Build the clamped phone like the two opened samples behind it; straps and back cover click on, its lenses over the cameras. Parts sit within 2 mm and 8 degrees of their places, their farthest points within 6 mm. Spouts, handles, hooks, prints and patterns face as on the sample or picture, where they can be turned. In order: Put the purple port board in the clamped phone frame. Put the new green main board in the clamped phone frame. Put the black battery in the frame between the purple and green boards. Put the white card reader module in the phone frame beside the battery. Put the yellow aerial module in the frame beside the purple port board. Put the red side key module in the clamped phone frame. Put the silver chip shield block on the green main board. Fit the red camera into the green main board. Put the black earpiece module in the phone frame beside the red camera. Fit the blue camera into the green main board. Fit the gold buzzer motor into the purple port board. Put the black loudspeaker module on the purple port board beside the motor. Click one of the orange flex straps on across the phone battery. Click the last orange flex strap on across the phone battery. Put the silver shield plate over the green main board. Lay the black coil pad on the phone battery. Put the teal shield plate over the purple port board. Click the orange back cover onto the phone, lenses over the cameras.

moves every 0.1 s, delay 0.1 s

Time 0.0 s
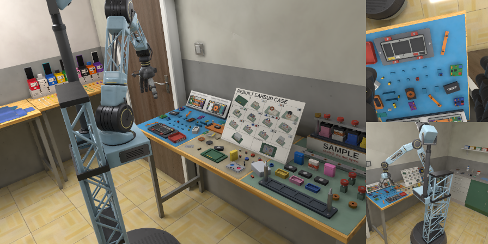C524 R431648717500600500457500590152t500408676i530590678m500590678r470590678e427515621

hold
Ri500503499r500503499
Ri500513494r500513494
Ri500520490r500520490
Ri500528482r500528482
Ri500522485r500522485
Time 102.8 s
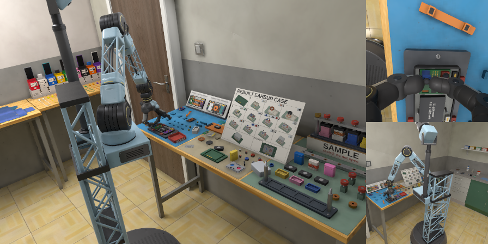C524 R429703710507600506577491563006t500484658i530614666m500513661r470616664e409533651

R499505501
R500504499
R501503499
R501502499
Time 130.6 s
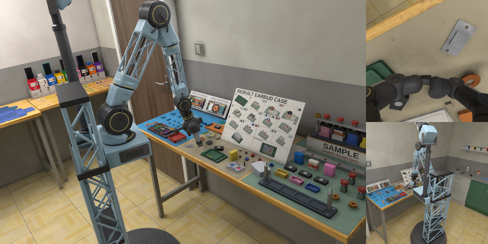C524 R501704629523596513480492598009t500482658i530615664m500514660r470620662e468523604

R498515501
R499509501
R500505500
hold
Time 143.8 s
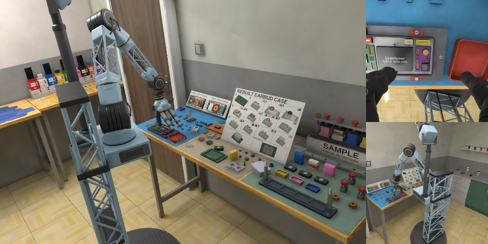C524 R451694683506600497562494422105t500438681i530625657m500566682r470625657e397528645

hold
hold
R500497499t500502499m500497500
R500494500t500506500m500493500
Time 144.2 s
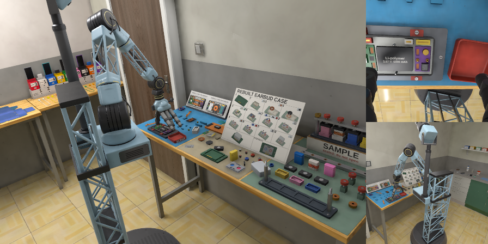C524 R451694683506600497562494422152t500408676i530625657m500590678r470625657e397528645

R499492501500499500500t500509500m500490500
R498492503500497500500t500510500m500489500
R496494507500494500500t500510500m500490500
R493497512500491501500t500508499m500490499
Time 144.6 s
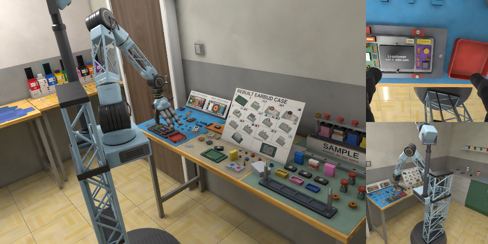C524 R450691684506600497564494423139t500417677i530625657m500579678r470625657e396527643

R490500517500488501500t500507499m500489499
R489501519500486501500t500506500m500489500
R489500519500486501500t500507500m500489500
R489499519501486501500t500507500m500489501
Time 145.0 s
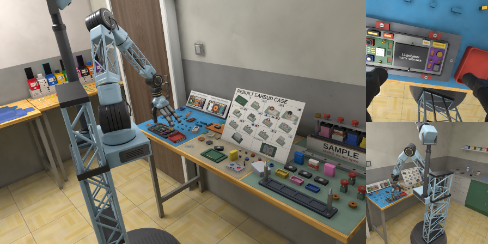C524 R447690690505600498575495434117t500426676i530625657m500566678r470625657e396527643

R489500520501486501500t500508500m500488500
R489500520501485501500t500509500m500488500
R489500519500485501500t500509500m500489500
R490499520500486501500t500509500m500489500
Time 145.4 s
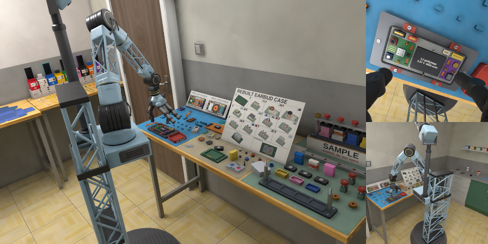C524 R442690698504600500587496450095t500434676i530625657m500553678r470625657e396528644

R489500519500486501500t500509500m500489500
R489500520501486501500t500509500m500490500
R489500520500485501500t500510500m500495500
R489499520500486501500t500509500m500496500
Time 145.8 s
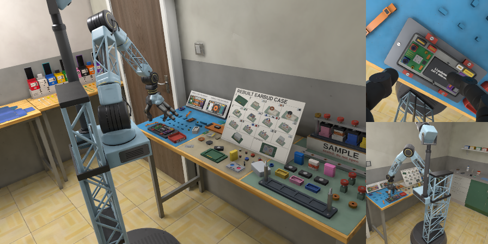C524 R437690706503600500595497469073t500443676i530625657m500540678r470625657e396530646

R489500520500486501500t500510500
R489500519500486501500t500511500
R489500520500485501500t500501500m500498500
R489500519500485501500t500501499i500497503m500496499r500496503e499506506
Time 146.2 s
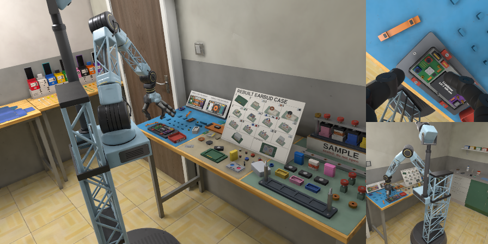C524 R433690714502600500599498489059t500454676i530625657m500537678r470625657e397532649

R489500520500486501500t500502500i500499500m500499500r500499500
R489500520500486501500t500505500m500501500r500501500
R489500520500486501500t500505500i500501499
R489500520500486501500t500501500m500501500
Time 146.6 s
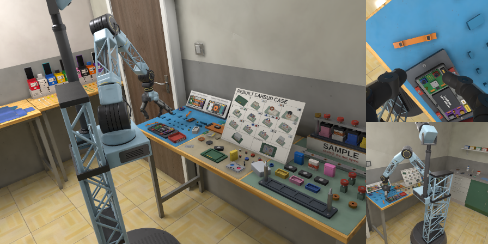C524 R428690722501600500600499509055t500457676i530621660m500535678r470623658e397535652

R490503519500487501500t500501499i500503497m500497499r500497503
R491509517500487501500t500502500i500503497m500501500r500500501
R493516513500490501500i500502498m500498500r500499501
R495520508501494500500t500502500i500502498m500498500r500497503
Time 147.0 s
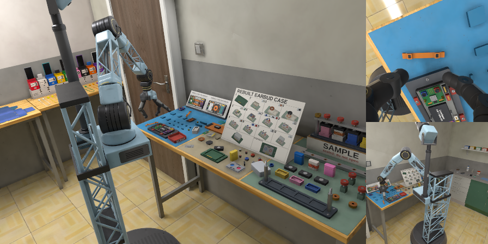C524 R424692729500600499596500528052t500459676i530621661m500535678r470624658e398538655

R497518503501497500500t500502500i500503497m500501500r500500499
R499511501i500505496r500503497
R500505500i500503497
hold
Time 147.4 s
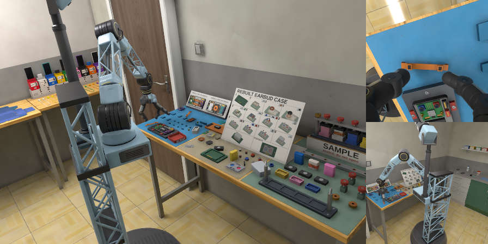C524 R422698732500600500594500534050t500461676i530619662m500534678r470621660e399542660

Ri500505496r500505496
Ri500505496
hold
R500502500i500503497r500501499
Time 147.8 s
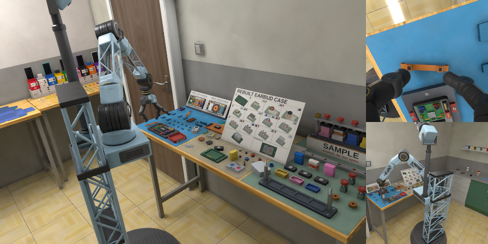C524 R422699732500600500594500534051t500461676i530621660m500536678r470624658e399542660

R500505500
R499508500
R499509500
R499508500
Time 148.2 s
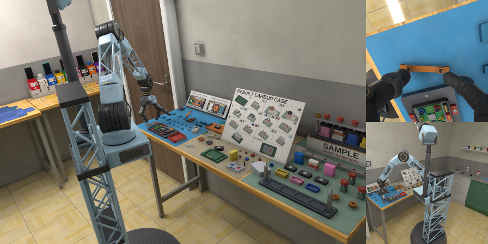C524 R422701732500600500594500534051t500462676i530624658m500536678r470625657e399543661

R500506500
R500504499
R500502499
hold
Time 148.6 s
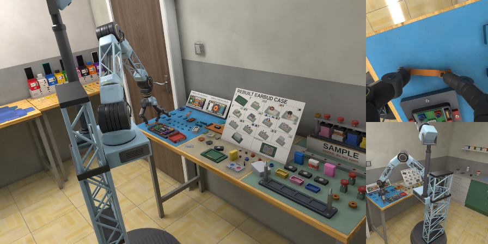C524 R422704732500600500594500534051t500462676i530624657m500536678r470625657e399545662

R500500500
Rt500504500m500497500
Rt500505500m500496500
Rt500505500m500496500
Rt500505500m500495500
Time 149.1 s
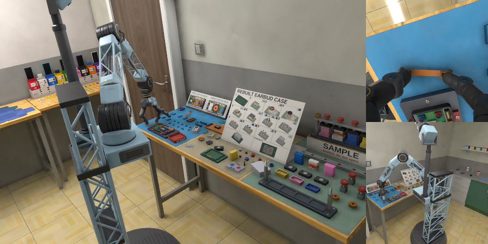C524 R422704732500600500594500534047t500464676i530624657m500534678r470625657e399545662

Rt500505500
Rt500501500m500499500
Rt500504499i500497503m500494499r500497503
Ri500493506r500493506
Rr500493506
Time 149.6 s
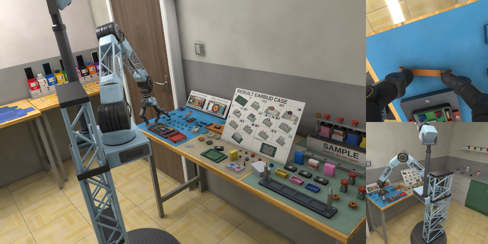C524 R422704732500600500594500534043t500466676i530624658m500533678r470624658e399545662

Ri500493506r500493506
Ri500493506r500493505
Ri500493505
Ri500498502
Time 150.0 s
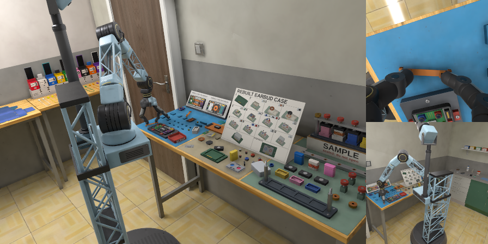C524 R422704732500600500594500534043t500466676i530616664m500533678r470617664e399545662

Ri500499500r500495503
R501497500i500498501r500494504
R501493499
R503483496500504500500i500495503m500494498r500495503
R506474492500508500500
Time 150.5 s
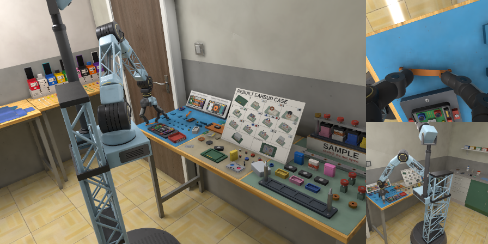C524 R422703732500600500594500534043t500467676i530611668m500533678r470608669e399544662

R512471485500516500500
R517475477500524500500i500497502
R521485471499530500500
R523493469500532500500
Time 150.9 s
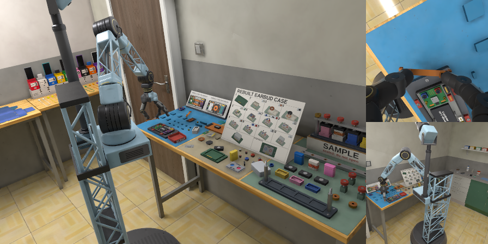C524 R427693726500600501599500514043t500466676i530607670m500533678r470605671e398537655

R524499468500533500500
R525500468500534500500e497494493
R524500467499534500500e496495495
R523500468499533500500e498495495
